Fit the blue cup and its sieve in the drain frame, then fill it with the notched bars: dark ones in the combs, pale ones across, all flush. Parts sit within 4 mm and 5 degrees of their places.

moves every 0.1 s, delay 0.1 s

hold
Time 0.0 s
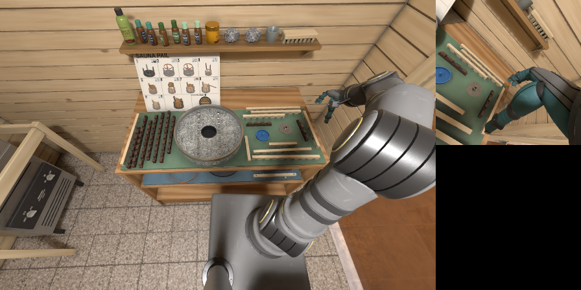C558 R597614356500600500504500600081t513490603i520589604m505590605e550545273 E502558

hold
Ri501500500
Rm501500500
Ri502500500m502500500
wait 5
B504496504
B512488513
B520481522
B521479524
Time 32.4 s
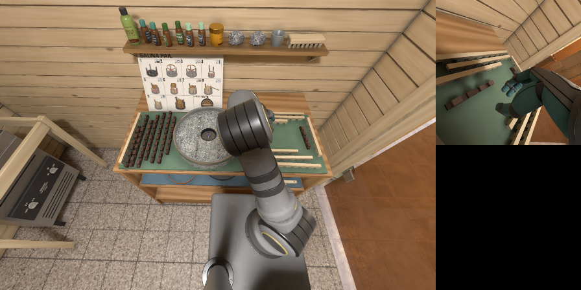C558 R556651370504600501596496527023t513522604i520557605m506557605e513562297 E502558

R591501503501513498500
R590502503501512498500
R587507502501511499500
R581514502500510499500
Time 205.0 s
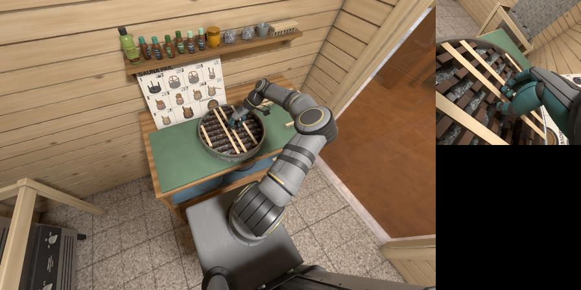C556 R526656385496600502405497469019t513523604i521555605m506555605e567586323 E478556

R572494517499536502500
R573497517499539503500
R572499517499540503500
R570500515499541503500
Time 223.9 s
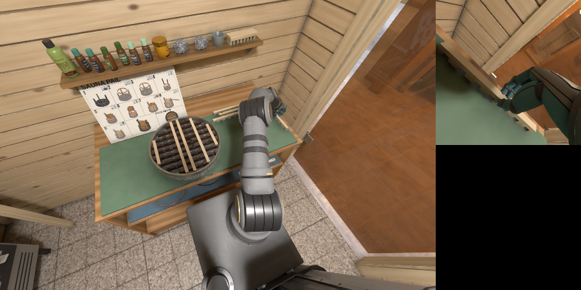C555 R583668416506600502592494539008t513529604i520550606m506550605e528587339 E478556

R495465497
R481457491
R465455483
R446463475
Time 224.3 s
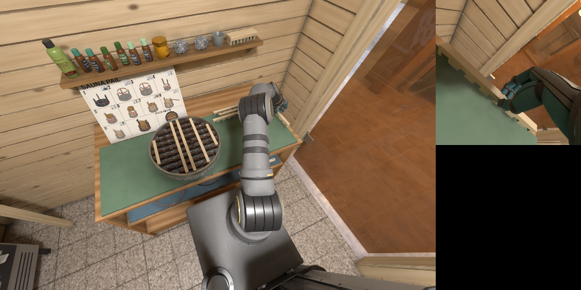C555 R582660416506600502592494539008t513529604i520550606m506550605e527581337 E478556

R432473468500500500500
R424485464
R420493461500500500500e455470463
R419497460e459475462
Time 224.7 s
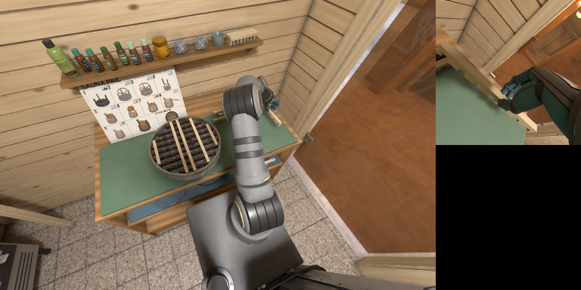C555 R564650407506600503592493539008t513529604i520550606m506550605e514568328 E478556

R418499460e463479461
R418500460e467483462
R418500460
R418500460500501500500
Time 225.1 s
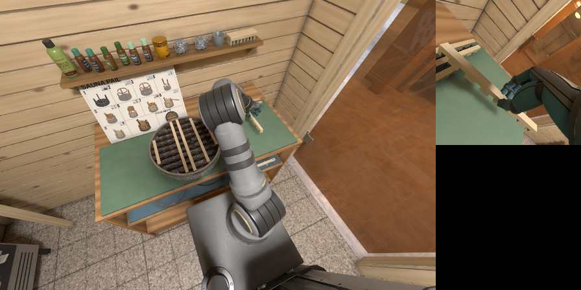C555 R539649395506600504592493539008t513529604i520550606m506550605e502561316 E478556

R418500460
R420500461
R423500463500500501500
R429501466
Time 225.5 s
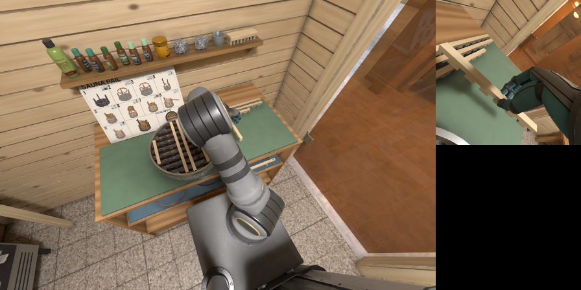C555 R515649383506600504592493539008t513529604i520550606m506550605e494558306 E478556

R437502470
R448503475
R459504480
R473506486
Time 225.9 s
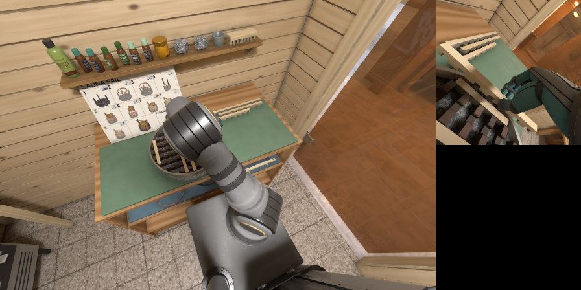C555 R494649374505600504592493539008t513529604i520550606m506550605e490558299 E478556

R484506492
hold
R497503499
hold
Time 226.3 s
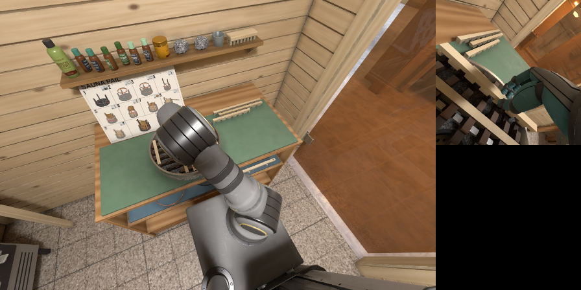C555 R487651370505600504592493539008t513529604i520550606m506550605e487559298 E478556

hold
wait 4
R502499501
hold
hold
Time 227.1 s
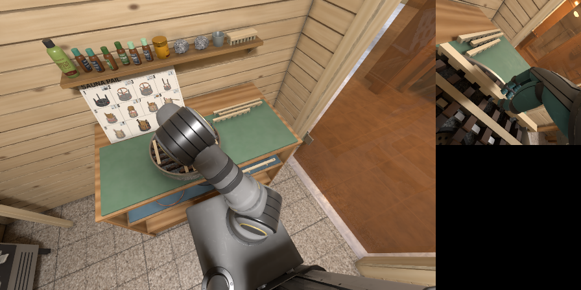C555 R487651370505600504592494539008t513529604i520550606m506550605e487559298 E478556

R502501501500501502500
R502503502500501503500
R502505502499501504500
R502507502
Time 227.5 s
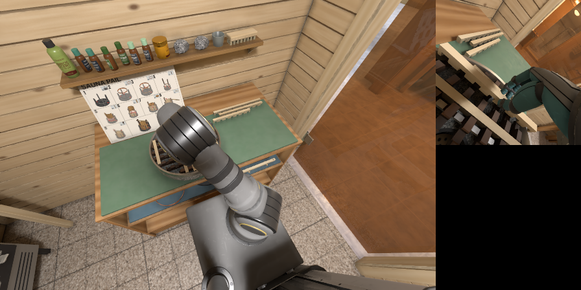C555 R487652370504600504592495539008t513529604i520550606m506550605e487559298 E478556

R501509501
R501511500
R500511500
R500509500
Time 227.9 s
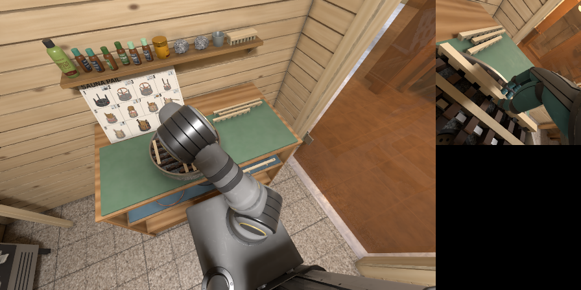C555 R487654370502600503592497538008t513529604i520550606m506550605e487560299 E478556

R500507500
R501506500
hold
hold
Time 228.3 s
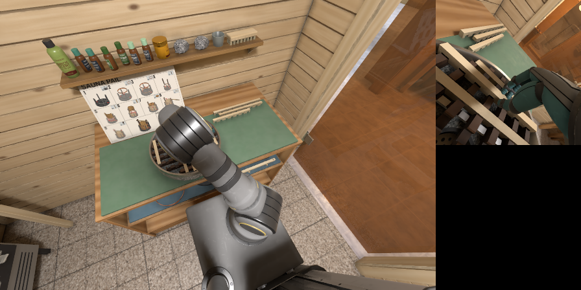C555 R487657370502600503592497538008t513529604i520550606m506550605e486561300 E478556

hold
R501500501
hold
hold
hold
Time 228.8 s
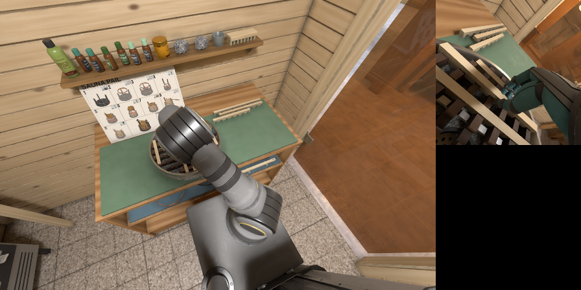C555 R487657370502600503592497538008t513529604i520549606m506550605e486561300 E478556

Rt502514495i499493497m499494497
Rt501506498i500497499m500497499
R501501501t500499500i500501500m500501500
Rt500499500
Rt500499500i500502500m500502500
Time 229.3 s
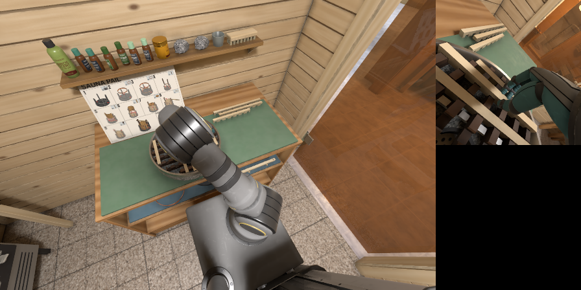C555 R487657370502600503592497538010t513527605i520550605m505550605e486561300 E478556

Rt500499500i500503500m500503500
Rt500497500i500505500m500505500
R501500500t500496500m500503500
hold
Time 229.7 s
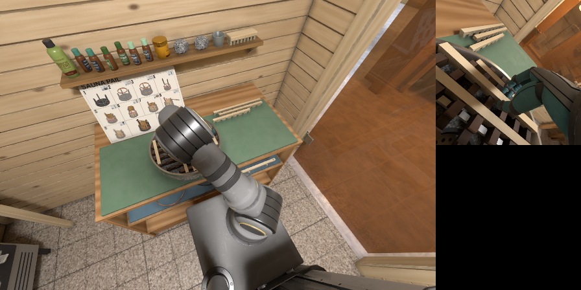C555 R487657370502600503592497538015t513525605i520553605m505553605e486561300 E478556

Rt500499500
hold
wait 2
R500498501
R501496501
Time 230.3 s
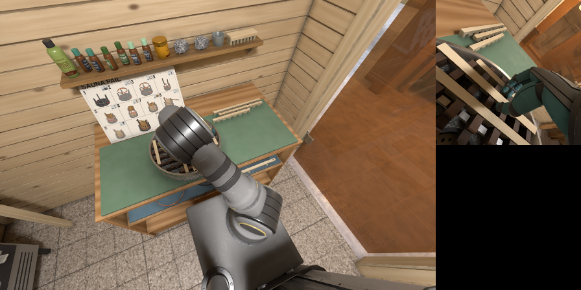C555 R487657370502600503592497538020t513522605i520556606m505555605e486561300 E478556

R502493503500499500500
R505490506499497502500
R512488514498491505500
R520487524496483508500
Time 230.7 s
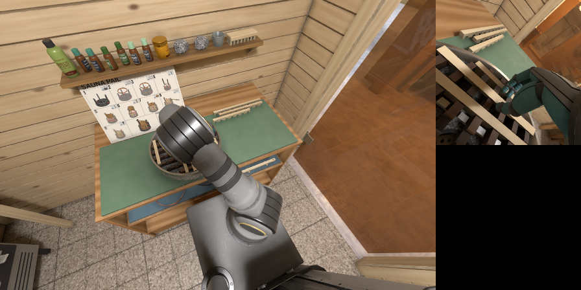C555 R488656371501600503592498539020t513523605i520556606m505555605e487561300 E478556

R527488534493475511500
R531491540491469512500
R533494542490465512500
R533496543491463510500
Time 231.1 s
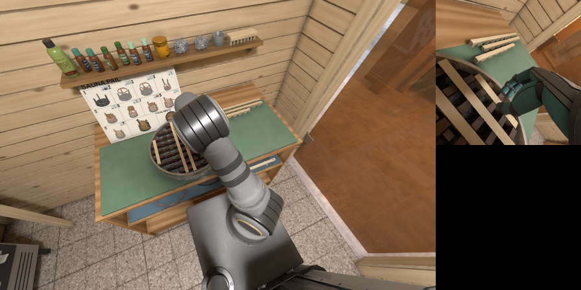C555 R494653379492600495581509557020t513523605i520556606m505555605e495556304 E478556

R532497542493461507500
R531497542496459504500
R530498542501458500500
R530499541506458498500
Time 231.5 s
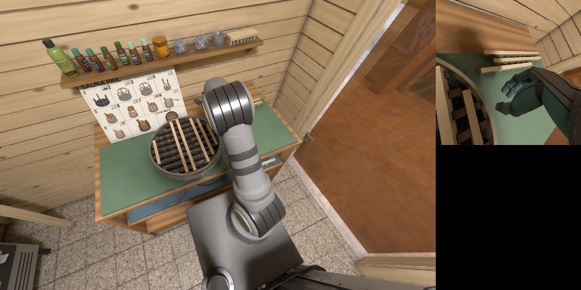C555 R503652391488598482551522583020t513523605i520556606m505555605e507556313 E478556

R530500539511459497500
R530502538516460497500
R530505537520462499500
R530508536522464500500
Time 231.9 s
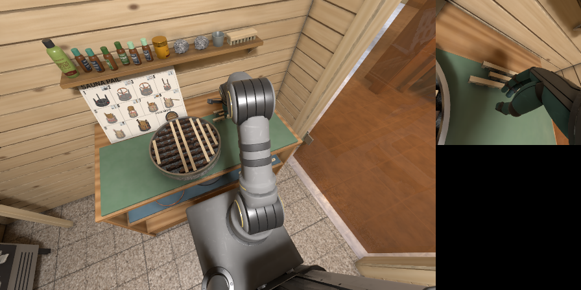C555 R512652403498599486511514598020t513523605i520556606m505555605e519557319 E478556

R529512534522468502500
R527515532521472504500
R523518527518478505500
R517519521514484505500
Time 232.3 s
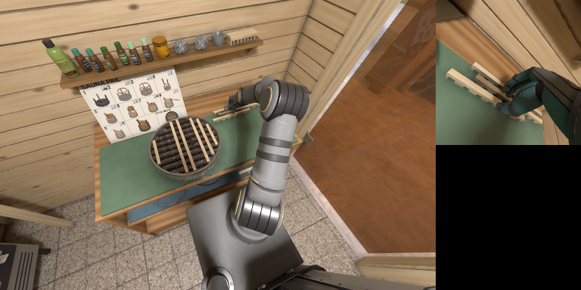C555 R521656414499600507475493597020t513523605i520556606m505555605e541564325 E478556

R511517513510491504500
R505515507506495503500
hold
hold
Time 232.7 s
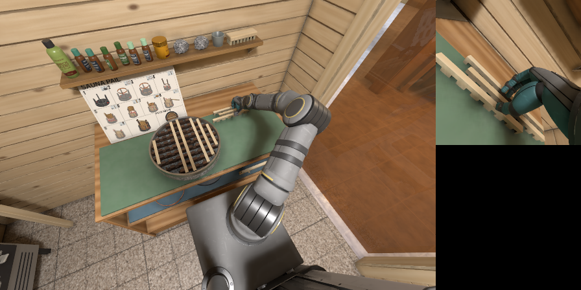C555 R525661420493598519463480591020t513523605i520556606m505555605e557576326 E478556

hold
hold
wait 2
R499501499
hold
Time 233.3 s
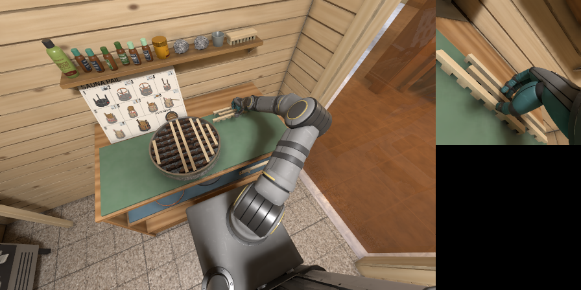C555 R525662420492598520462479590020t513523605i520556606m505555605e559578326 E478556

hold
R499500500
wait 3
R499501500498500499500
R499503500496500499500
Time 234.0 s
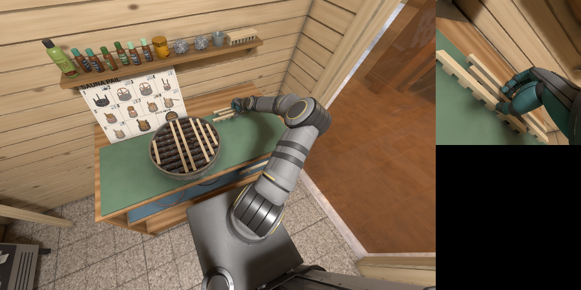C555 R524663420492598520462479590020t513523605i520556606m505555605e559578326 E478556

R498505500494500498500
R498506501494500498500
R498509500
R499511500497500499500
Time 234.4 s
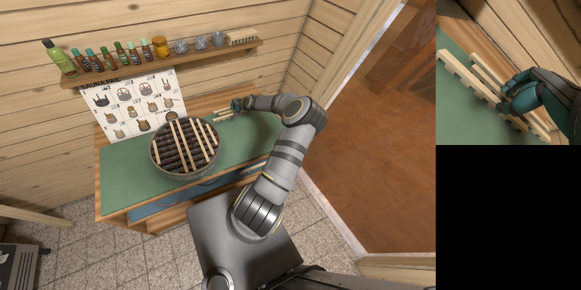C555 R524664420494599515462484591020t513523605i520556606m505555605e556578328 E478556

R500512500
R500511500
R500507500
hold
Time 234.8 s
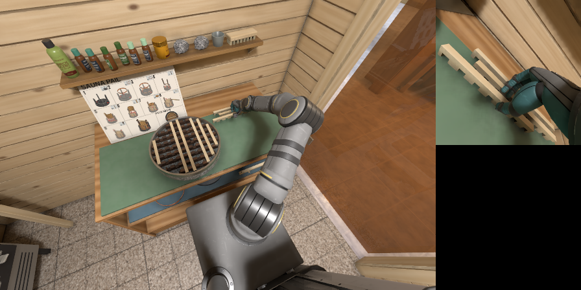C555 R524668420495599512462487591020t513523605i520556606m505555605e555580329 E478556

hold
hold
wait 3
Rt500504500i500497500m500498501
Rt500507500i500495500m500496501
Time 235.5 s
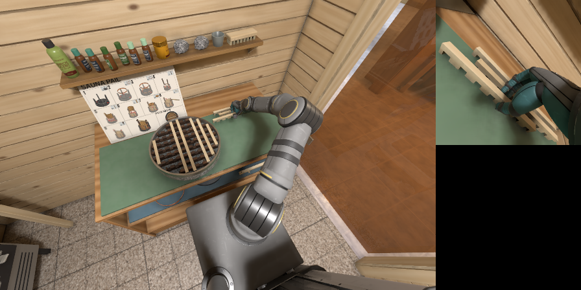C555 R524668420495599512462486591020t513523605i520555605m505555605e555580329 E478556

Ri500494500m500495500
Rt500506500i500494500m500494500
Rt500502499i500497499m500498499
Rt501508497i499497498m500497498
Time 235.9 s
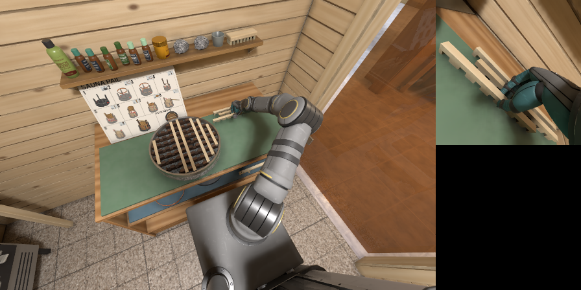C555 R524668420495599512462486591010t513528605i520550606m506550606e555580329 E478556

Rt501514495i499495498m499495497
Rt502518493i499493497m499493496
Rm499492497
Rt502516494i498492497
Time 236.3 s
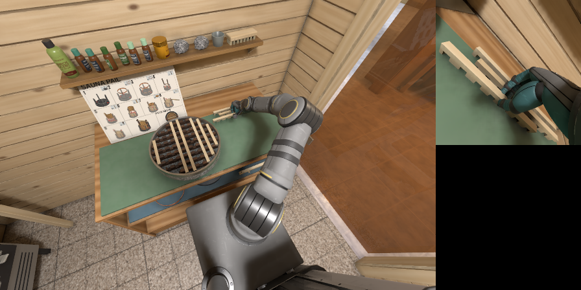C555 R524668420495599512462487591008t513530604i520550605m505550605e555580329 E478556

hold
hold
hold
hold
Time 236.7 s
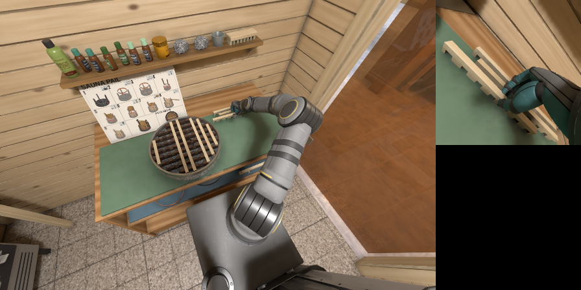C555 R524668420495599512462487591008t513530604i519551605m505550605e555580329 E478556

R500498500
R500494500
R500488500
R499475500500499500500
R496463498500497500500
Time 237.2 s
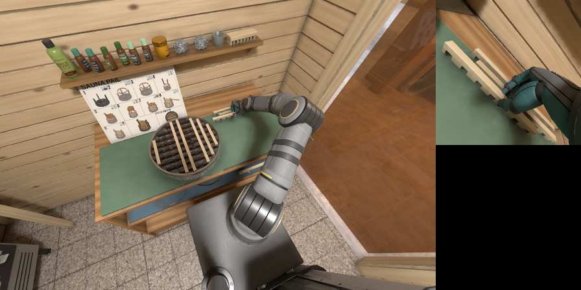C555 R524666420495599512462486591008t513530604i519551605m505550605e555579329 E478556

R485453490500492500500
R471449480500487500500
R454456468499479500500
R440467458499472500500t501515494
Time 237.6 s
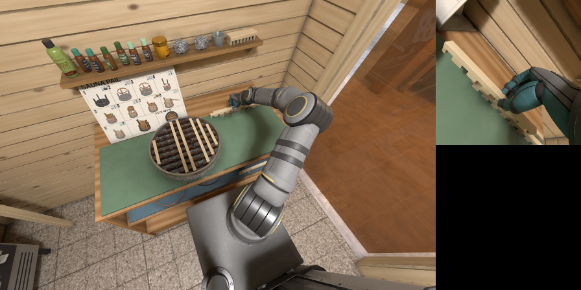C555 R519653417494599512454486588008t513530604i519551605m505550605e556573325 E478556

R430480451498465500500
R425489448499461500500
R424495447499458500500
R424498447499457500500
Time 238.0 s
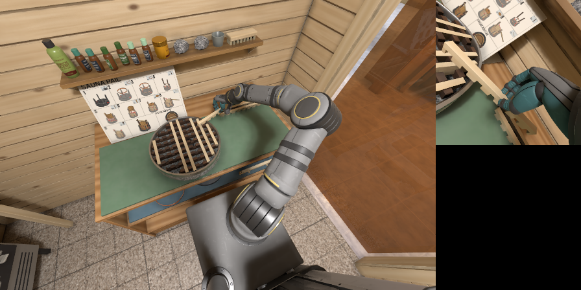C555 R498646402491599508427488567008t513530604i519550605m505550605e558570321 E478556

R425499448498456500500
R425500448498455500500e489527525
R424500448499455500500e480528529
R424500447499456500500
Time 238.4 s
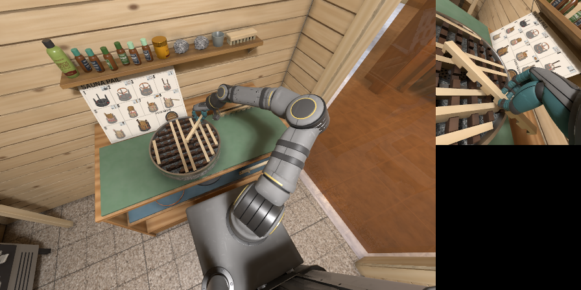C555 R475646386489599502404489527008t513530604i519550605m505550605e557575325 E478556

R424500447499459500500
R426501449499462499500t500515495
R433503453499468499500
R441505459500474500500
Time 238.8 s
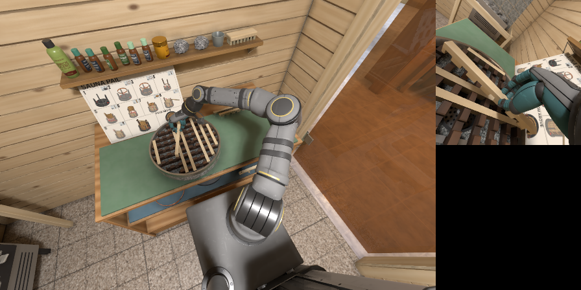C555 R453646370490599497402490485008t512530604i519550605m505550605e547582334 E478556

R453509467500480500500
R465512475500486500500
R478512484500491500500
R488511491
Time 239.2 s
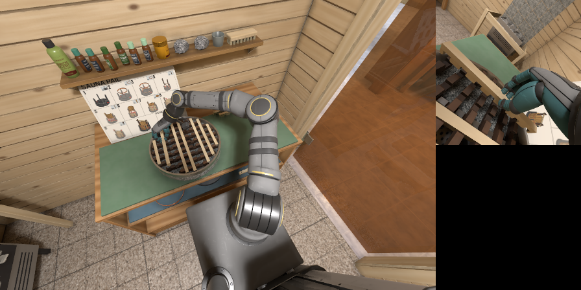C555 R438649360492600495407490464008t512530604i519550605m505550605e534586339 E478556

hold
hold
hold
hold
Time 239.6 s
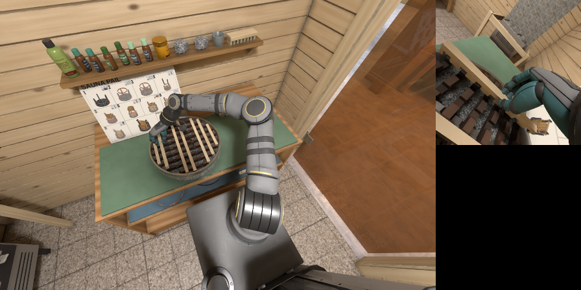C555 R436652358492600495408490461008t512530604i519550605m505550605e531588340 E478556

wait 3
R501499500
hold
hold
R502501499502500498500
R502502499503500496500
R502505499504500495500
R501507499
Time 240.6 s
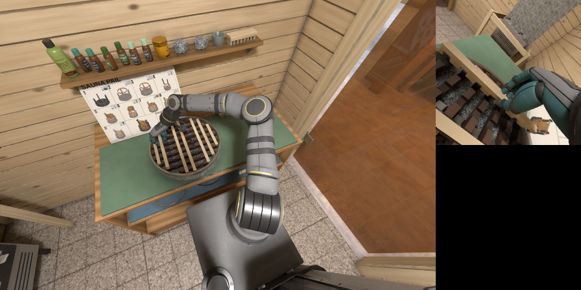C555 R437652358494600496408493461008t512530604i519550605m505550605e531587339 E478556

R501510500
R501511500
R501510500
R500509500
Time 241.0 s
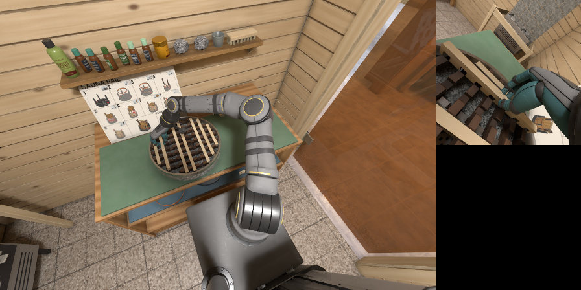C555 R437655358496600498408496461008t512530604i519550605m505550605e530587339 E478556

R500507500
R500506500
hold
R501502500
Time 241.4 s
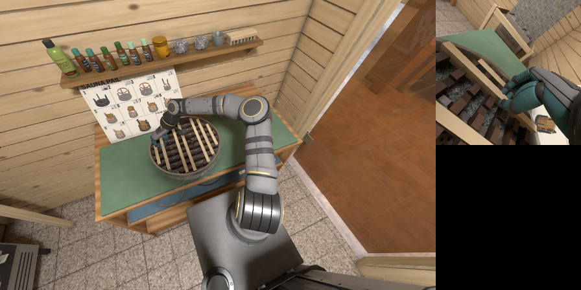C555 R437657358496600498408496461008t512530604i519550605m505550605e529588340 E478556

hold
hold
hold
hold
hold
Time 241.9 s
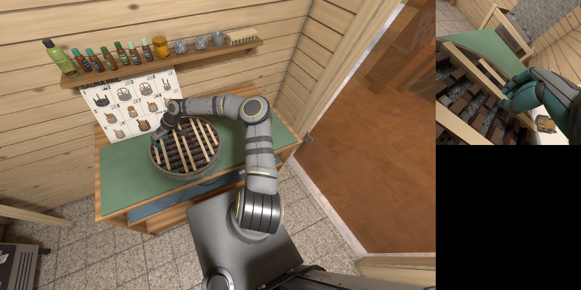C555 R437658358496600498408496461008t512530604i519550605m505550605e529588340 E478556

hold
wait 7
Rt501509497i500495499m500495498
Rt500502500i500499500m500499500
Rt500499500i500501500m500501500
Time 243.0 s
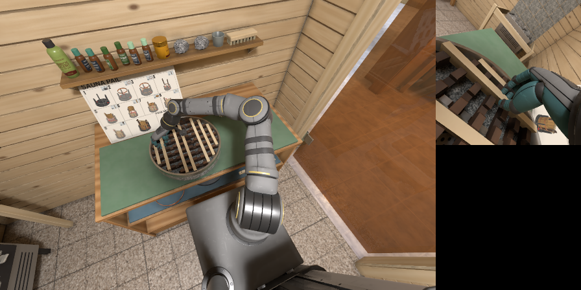C555 R437658358496600498408496461008t512529604i519550605m505550605e529588340 E478556

Rt500499500i500502500m500502500
Rt500499500i500503500m500502500
Rt500498500i500504500m500503500
Rt500497499i500505500m500503500
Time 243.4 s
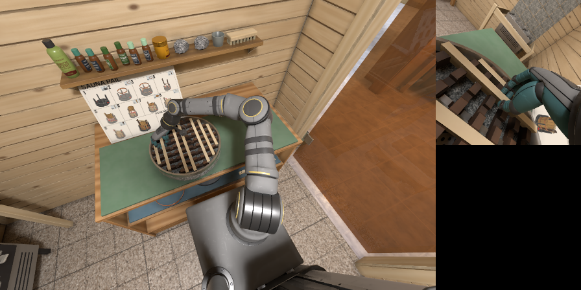C555 R437658358496600498408496461012t512527605i519551605m505552606e529588340 E478556

Ri500505500
hold
Rt500499500i499503501
hold
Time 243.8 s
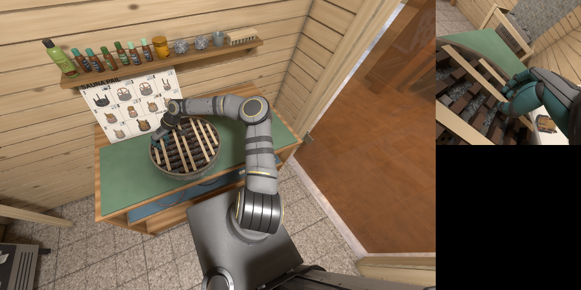C555 R437658358496600498408496461018t512524604i519555605m505555606e529588340 E478556

hold
R500499501
R500497501
R500495500i501500500
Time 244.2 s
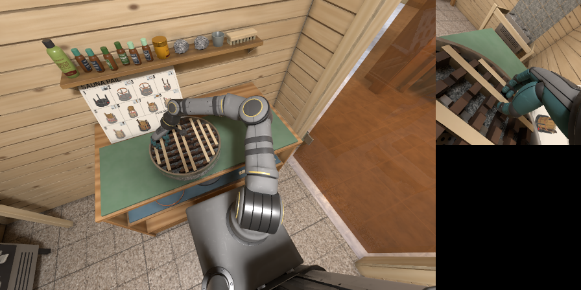C555 R437658358496600498408496461019t512524604i518557605m505555606e529588340 E478556

R500490500
R507487504500502501500i501498500
R521487515499506501500t501500501e520496497
R538489528499512501500e533496495
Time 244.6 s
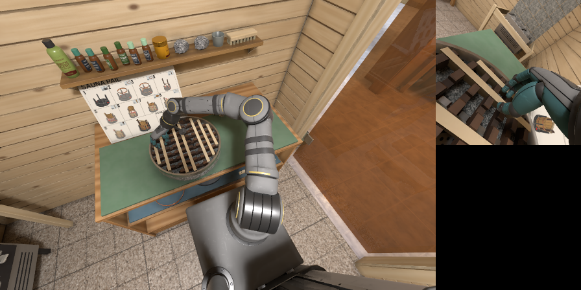C555 R437655358496600498408496461019t512524604i519556605m505555606e530587339 E478556

R554492539499518502500
R564495547499523502500
R570498550500527503500
R572499551500530503500
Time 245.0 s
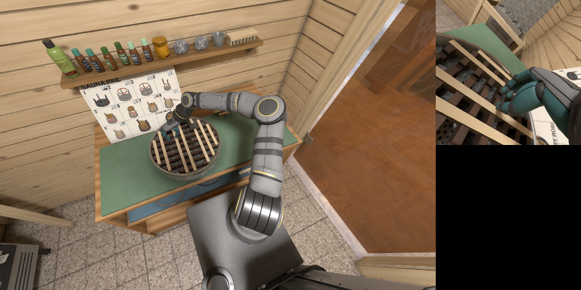C555 R450653368494600498403494476019t512524605i519555605m505555606e541586337 E478556

R573500552500533503500
R573500552500535503500
R573500552500536504500
R572500551501537504500
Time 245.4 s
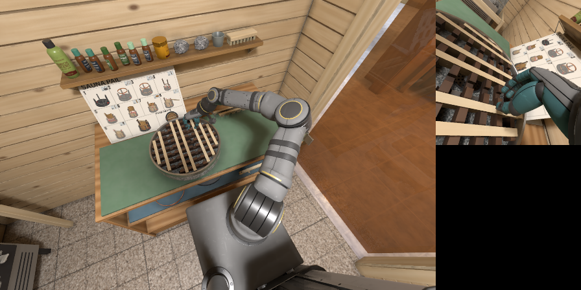C555 R472653384490600500401490509019t512524605i519555605m505555606e555584331 E478556

R572500551502537504500
R572500551502537503500
R572500552502537503500
R572500552503536502500
